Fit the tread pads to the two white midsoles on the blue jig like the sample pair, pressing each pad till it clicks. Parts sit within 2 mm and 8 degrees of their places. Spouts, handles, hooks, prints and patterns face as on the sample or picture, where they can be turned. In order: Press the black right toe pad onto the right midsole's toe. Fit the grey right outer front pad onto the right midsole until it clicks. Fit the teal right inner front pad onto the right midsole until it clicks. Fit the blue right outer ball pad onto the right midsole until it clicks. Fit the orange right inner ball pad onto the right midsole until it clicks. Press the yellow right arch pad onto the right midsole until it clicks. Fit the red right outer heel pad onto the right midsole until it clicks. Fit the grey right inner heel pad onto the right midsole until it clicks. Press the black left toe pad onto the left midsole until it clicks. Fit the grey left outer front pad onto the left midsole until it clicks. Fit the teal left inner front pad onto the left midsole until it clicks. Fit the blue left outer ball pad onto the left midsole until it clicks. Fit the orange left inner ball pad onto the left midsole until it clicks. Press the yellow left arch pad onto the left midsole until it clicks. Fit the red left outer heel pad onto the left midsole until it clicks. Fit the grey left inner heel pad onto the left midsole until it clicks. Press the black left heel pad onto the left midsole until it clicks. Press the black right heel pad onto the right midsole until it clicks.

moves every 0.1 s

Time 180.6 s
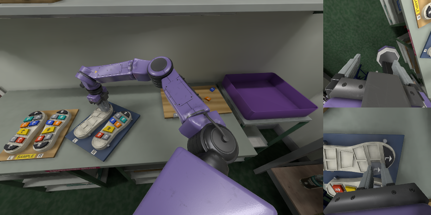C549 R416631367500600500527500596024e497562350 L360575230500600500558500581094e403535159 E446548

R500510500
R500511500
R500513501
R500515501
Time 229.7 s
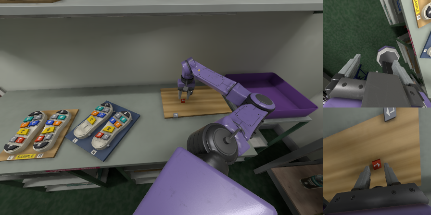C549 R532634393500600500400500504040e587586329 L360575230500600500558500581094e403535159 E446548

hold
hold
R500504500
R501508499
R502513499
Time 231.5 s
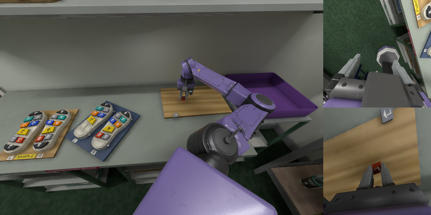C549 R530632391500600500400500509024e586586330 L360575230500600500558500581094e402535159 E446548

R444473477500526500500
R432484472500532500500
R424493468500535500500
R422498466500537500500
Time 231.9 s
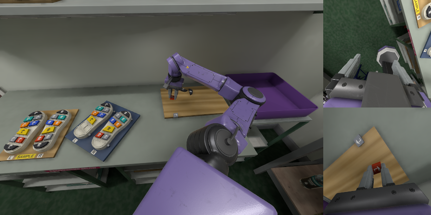C549 R510625383501600500408500540024e580584338 L360575230500600500558500581094e403535159 E446548

R421499466500538501500
R421500465500538501500
R421500465500538501500
R421500465500538501500
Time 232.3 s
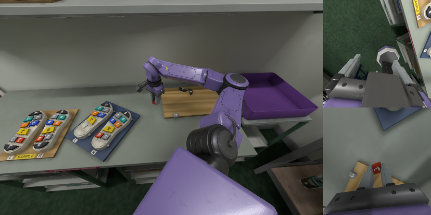C549 R485625372501600500432501574024e565575350 L360575230500600500558500581094e403535159 E446548

R420500466500538502500
R420500466500538502500
R420501465500538502500
R419501465500538502500e423484509
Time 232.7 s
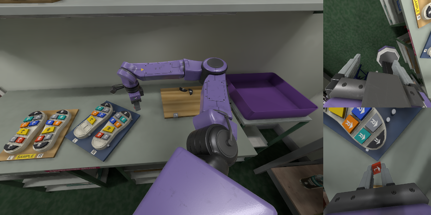C549 R460625362501600501469500595024e543564357 L360575230500600500558500581094e403535159 E446548

R419501465500538502500e420491503
R419500465500538501500e420497497
R419500465500538501500
R420500465500537501500
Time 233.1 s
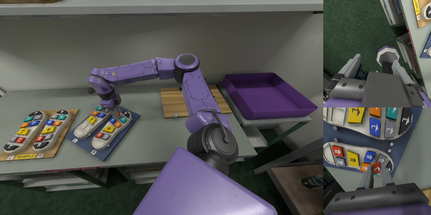C549 R434625351502600501511499599024e517562357 L360575230500600500558500581094e403536159 E446548

R422501466500536502500
R427501468500534502500
R437501473500530502500
R449502478500524502500
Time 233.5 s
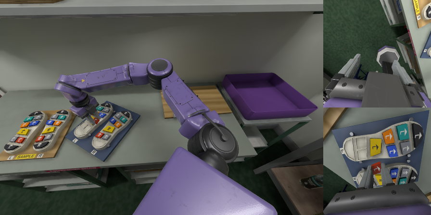C549 R410625340501600500548499588024e493563349 L360576230500600500558500581094e403536159 E446548

R464505485500517501500
R476507491500511501500
R487509496500506501500
R494509499
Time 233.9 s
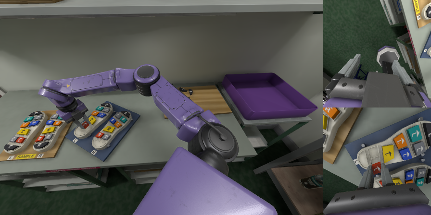C549 R401627336501600500561500579024e484565343 L360576230500600500558500581094e403536159 E446548

R498508500
R500506501
hold
R500502500
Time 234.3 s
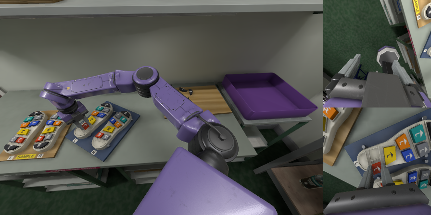C549 R400629336500600500562500579024e483567343 L360576230500600500558500581094e403536159 E446548

R500501500
hold
hold
R500503500
R500506500500501500500
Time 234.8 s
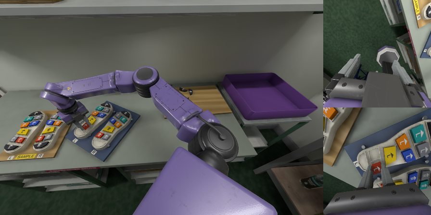C549 R400630336500600500562500579025e483567343 L360576230500600500558500581094e403536159 E446548

R500509500
R500510500
R500511500
R500511500
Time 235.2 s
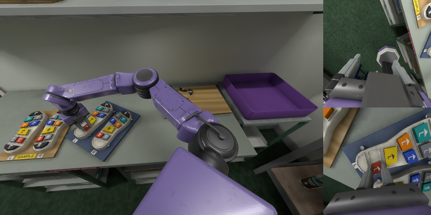C549 R400633336500600500562500578025e483568343 L360576230500600500558500581094e403536159 E446548

R500513500
R500515501
R500518501
R499520502
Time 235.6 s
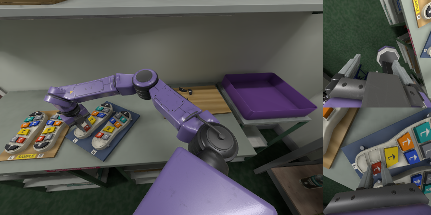C548 R399634337499600501562500578025e482569344 L360575230500600501558500581094e402536160 E446548

R499520502
hold
hold
hold
R500511501
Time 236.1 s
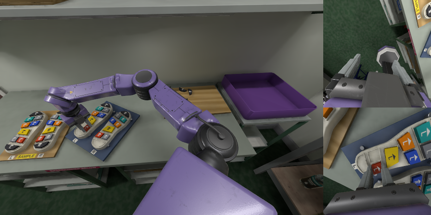C548 R399634337499600501562500578025e481570344 L360575230500600501558500581094e401536160 E446548

R501504501
R501501501
R501500500499500499510
R501500500499500499506
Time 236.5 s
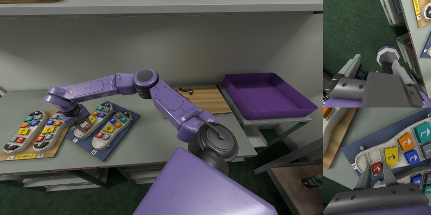C549 R400634336499600501562500578035e483569343 L360575230500600500558500581094e403536159 E446548

hold
hold
R500498500
R500496500
R501491501
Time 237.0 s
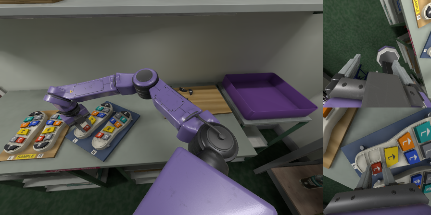C549 R400634336500600500562500578031e483569343 L360575230500600500558500581094e403536159 E446548

R504483501
R511476503500502500500
R526477506501506500500
R544484510500510500509
